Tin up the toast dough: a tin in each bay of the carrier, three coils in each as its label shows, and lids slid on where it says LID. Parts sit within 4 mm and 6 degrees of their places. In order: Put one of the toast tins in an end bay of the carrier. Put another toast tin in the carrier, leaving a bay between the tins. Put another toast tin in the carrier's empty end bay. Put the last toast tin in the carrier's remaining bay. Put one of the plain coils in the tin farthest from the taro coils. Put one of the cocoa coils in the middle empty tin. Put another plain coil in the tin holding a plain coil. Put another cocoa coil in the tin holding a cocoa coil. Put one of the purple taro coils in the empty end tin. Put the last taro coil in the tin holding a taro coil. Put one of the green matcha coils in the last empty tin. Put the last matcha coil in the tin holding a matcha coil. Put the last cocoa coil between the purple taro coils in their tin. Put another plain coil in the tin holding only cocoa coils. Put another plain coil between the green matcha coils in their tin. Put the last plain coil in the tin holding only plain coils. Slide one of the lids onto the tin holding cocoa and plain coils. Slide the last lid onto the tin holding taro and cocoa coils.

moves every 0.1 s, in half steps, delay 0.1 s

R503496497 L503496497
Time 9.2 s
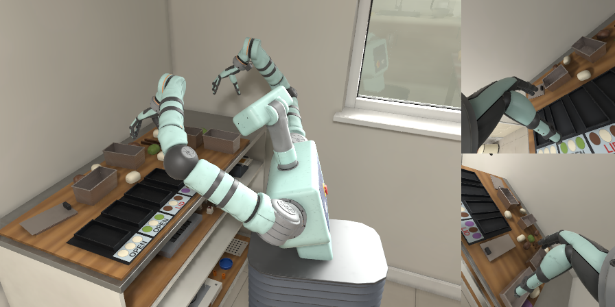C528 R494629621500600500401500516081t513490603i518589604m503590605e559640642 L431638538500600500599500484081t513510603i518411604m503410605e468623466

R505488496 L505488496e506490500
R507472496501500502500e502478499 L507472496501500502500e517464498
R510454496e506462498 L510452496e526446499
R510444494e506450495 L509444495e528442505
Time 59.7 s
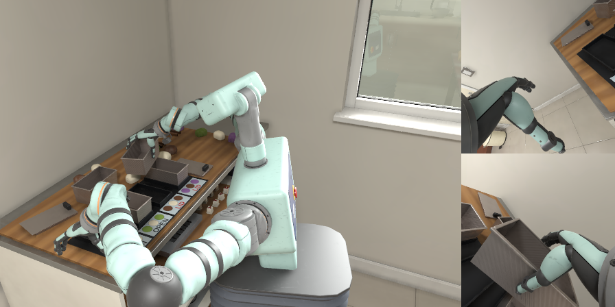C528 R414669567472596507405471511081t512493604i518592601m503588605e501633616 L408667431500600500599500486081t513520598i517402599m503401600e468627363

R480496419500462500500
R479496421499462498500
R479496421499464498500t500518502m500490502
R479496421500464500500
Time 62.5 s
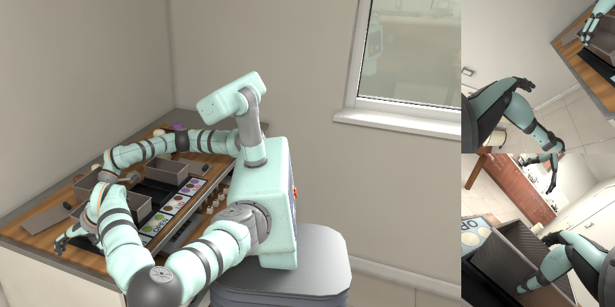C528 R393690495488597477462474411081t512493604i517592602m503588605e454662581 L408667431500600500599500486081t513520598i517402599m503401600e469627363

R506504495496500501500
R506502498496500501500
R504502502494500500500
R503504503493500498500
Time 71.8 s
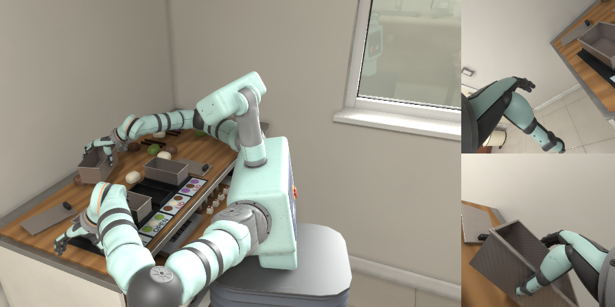C528 R377672560468595503406468506081t513491603i517590603m503586606e472648603 L408667431500600500599500486081t513520598i517402599m503401600e469627363

R547486496500464497500
R549490495500464497500
R550490494500464497500
R550494494500464497500
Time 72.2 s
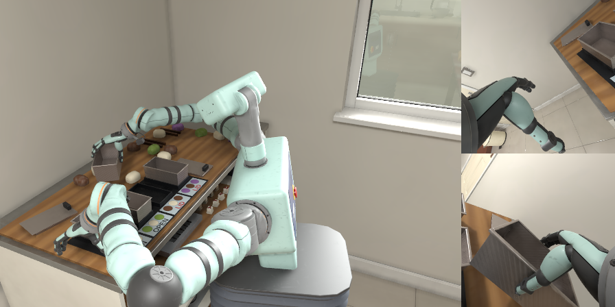C528 R387669559470595495407469480081t513492603i517591603m503587606e481645610 L408667431500600500599500486081t513520598i517402599m503401600e469627363

R549496495500464497500
R550498494502464499500
R550500494502464499500
R549502495500464497500
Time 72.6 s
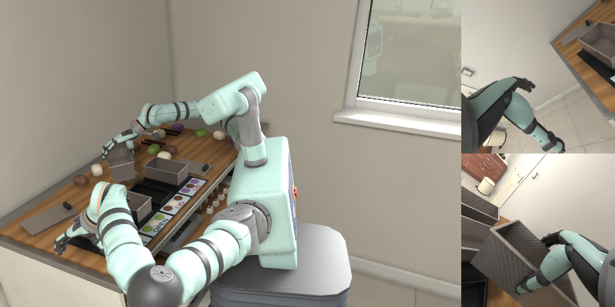C528 R398669557473596489415471455081t513492604i517592603m503587606e490643613 L408667431500600500599500486081t513520598i517402599m503401600e469627363

R547504493500464497500
R547510493502464499500t499518501i500479504
R546514495502464499500
R544520493503464497500
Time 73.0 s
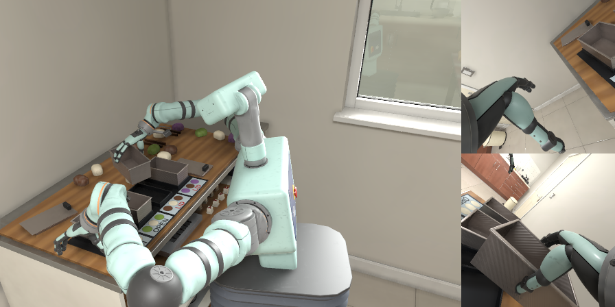C528 R408670556477596483431472434081t513493604i517592602m503587606e496643616 L408667431500600500599500486081t513520598i517402599m503401600e469627363

R544528493503464497500
R540538494502466499500
R533546495502468499500
R521548497502476499500e493526498
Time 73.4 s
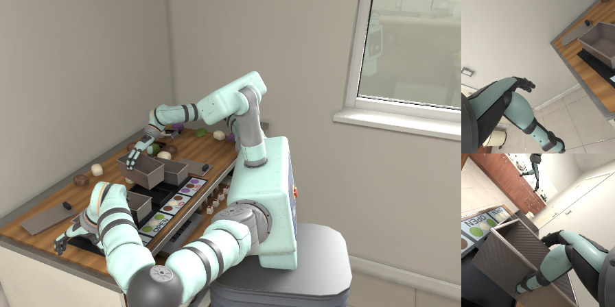C528 R417677554483596480451474417081t513493604i518592602m503588606e499647617 L408667431500600500599500486081t513520598i517402599m503401600e468627363

R511542498500486500500
R507524499500494500500m501488501
hold
Rt498516502i499478505
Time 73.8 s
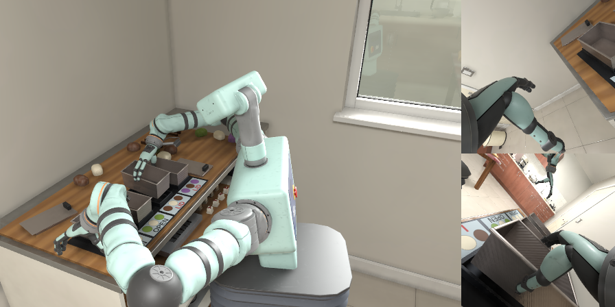C528 R420686554486596478461474412081t513493604i518592602m503588606e499652617 L408667431500600500599500486081t513520598i517402599m503401600e468627363

hold
R502496499
R502500499499498496500
R500504497498496491500
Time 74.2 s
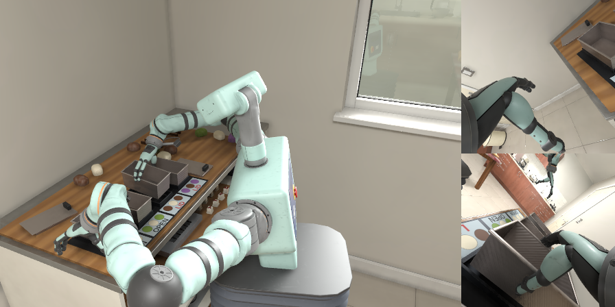C528 R420686554486597478461474411081t512492603i518591603m504587606e499652617 L408667431500600500599500486081t513520598i517402599m503401600e468627363

R500512497498496494500
R502518499499498496500
R505514496
R505506493497500500500t501517502i499479504m500489501
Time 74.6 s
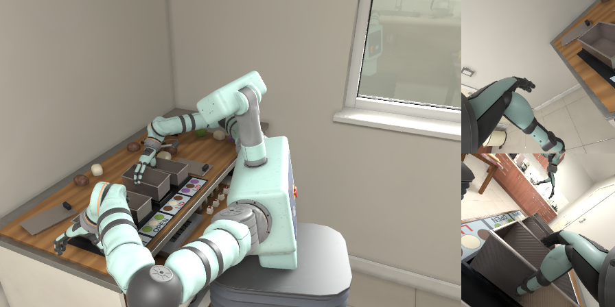C528 R420690554491597476462475411081t512492603i518591603m504587606e496654616 L408667431500600500599500486081t513520598i517402599m503401600e468627363

R505502493
R506502495496500501500
R504504499494500500500
R503504500494500500500
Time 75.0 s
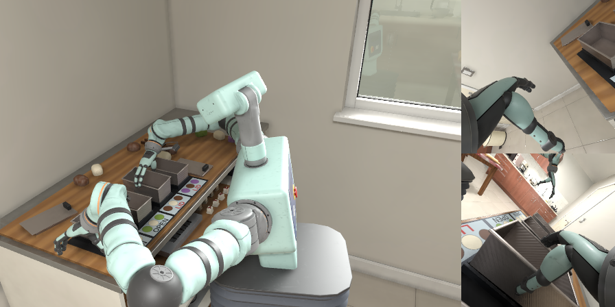C528 R421691552491596474462473412081t513492603i518591603m503587606e497656616 L408667431500600500599500486081t513520598i517402599m503401600e469627363

R503504503494500500500
R502506506494500500500
R502512506494500500500
R501514504494500500500
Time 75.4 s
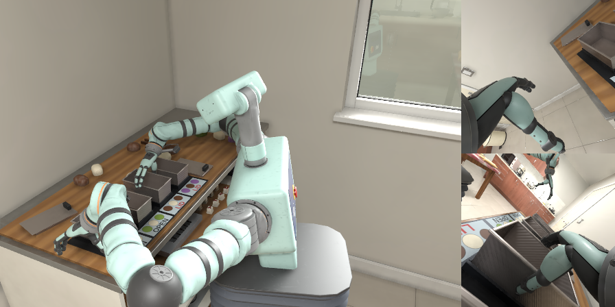C528 R420694553492595470462469413081t513492603i518591603m503587606e498658616 L408667431500600500599500486081t513520598i517402599m503401600e468627363

R501508504
hold
hold
Rt500512502i499483504m500492501
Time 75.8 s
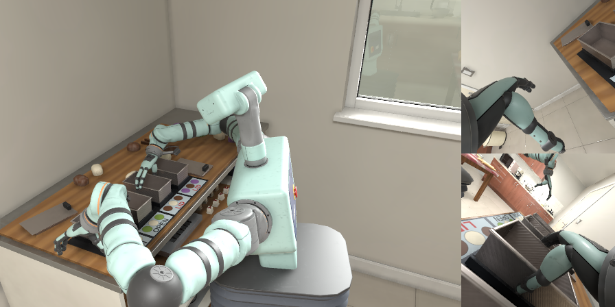C528 R420696554492594467462467414081t513492604i518592603m503587606e498660616 L408667431500600500599500486081t513520598i517402599m503401600e468627363

R502498499t500504501i500494502m500497500
R502496499t500499500i500501500m500501500
R503492500t500499500i500501499m500501499
R503478500t500499500i500501499m500501499
R503462497t500499500i500501499m500502499
R503446497t500496499i500505497m500505497
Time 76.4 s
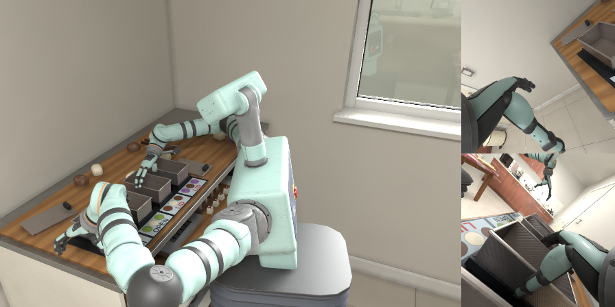C528 R420694554492594467462467414081t513489603i518594602m503590605e498659616 L408667431500600500599500486081t513520598i517402599m503401600e468627363

R502438499t499489494i500509494m500510494
R502446499t498489494i500506496m500507496
R501460502503500500500t499494496i500502498
R502474517507500499500t500499499i500498502
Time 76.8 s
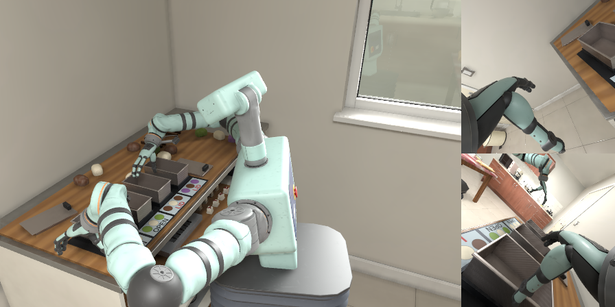C528 R420683554492594467462467414081t512480599i518601597m503598600e498654616 L408667431500600500599500486081t513520598i517402599m503401600e468627363

R502484533510500496500t501501500i500497502
R503490553516502494500t501502501
R502490570522502492500t501501500e500468500
R503492582526502490500
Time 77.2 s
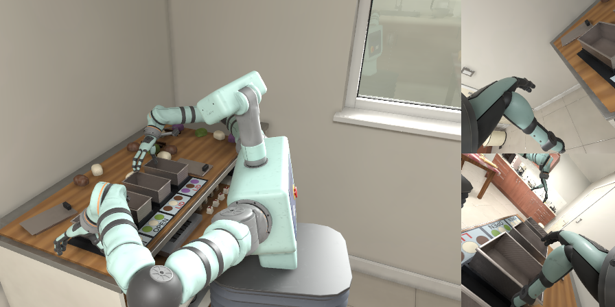C528 R420679561494597475461475411081t512479598i518599599m503599600e498649617 L408667431500600500599500486081t513520598i517402599m503401600e468627363

R503494592528502489500
R503496598528502489500
R502496597529502491500
R502496597531500489500
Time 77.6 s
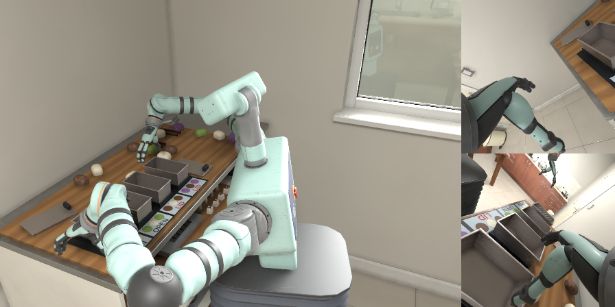C528 R421678582502600495458496409081t513480598i518598599m503599600e499644616 L408667431500600500599500486081t513520598i517402599m503401600e468627363

R502498597531500489500
R502502597531502489500
R502504594531502489500
R502506588531500489500
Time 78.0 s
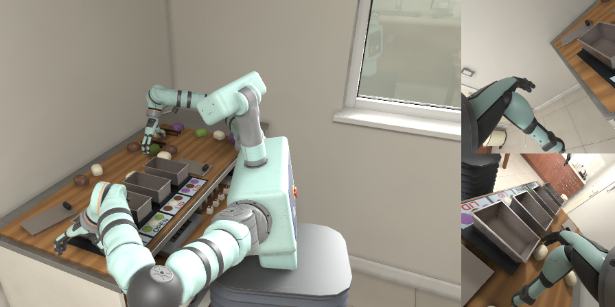C528 R421679604510598516458519411081t513480598i518598599m503599600e496642615 L408667431500600500599500486081t513520598i517402599m503401600e468627363

R503510580528500489500
R501516560522500492500
R502520538517500496500
R500510518
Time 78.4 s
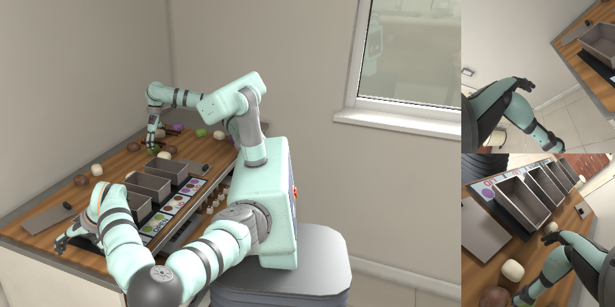C528 R422681622517592534460538417081t513480598i518598599m503599600e491643614 L408667431500600500599500486081t513520598i517402599m503401600e468627363

R501500504504500499500
hold
hold
hold
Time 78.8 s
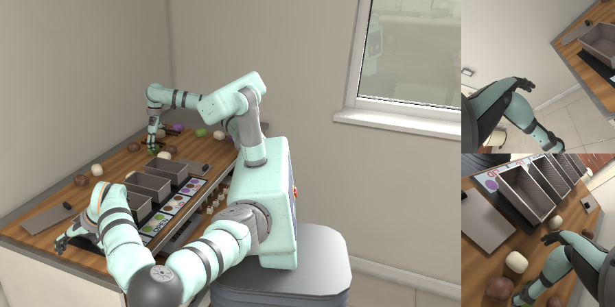C528 R421683625518591538461543419081t513480598i518598599m503599600e490643614 L408667431500600500599500486081t513520598i517402599m503401600e469627363

hold
R502498496
hold
hold
R502496499
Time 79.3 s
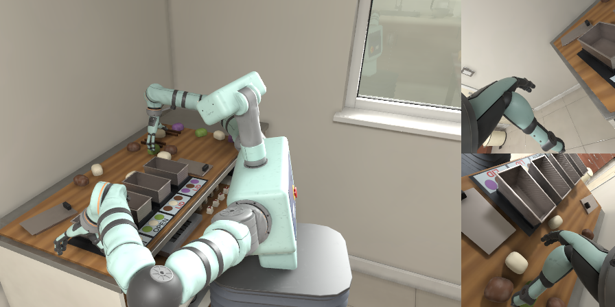C528 R421683625518590538461543419081t513480598i518598599m503599600e490643614 L408667431500600500599500486081t513520598i517402599m503401600e468627363

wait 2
Rm500499500
Rt500502502i499498502m500484501
Rt502505504i497494504m500458494
Rt502508505i496492505m501444473
Rt499508504i496492504m502456463
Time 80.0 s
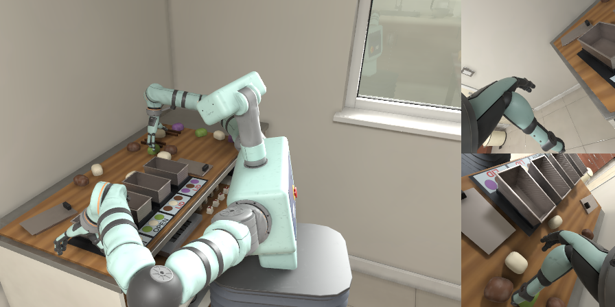C528 R421683625518590538461543419081t514482600i516595601m503569599e490643614 L408667431500600500599500486081t513520598i517402599m503401600e468627363

Rm501479473
Ri499498501m501495488
Rm501498494
Rm500499495
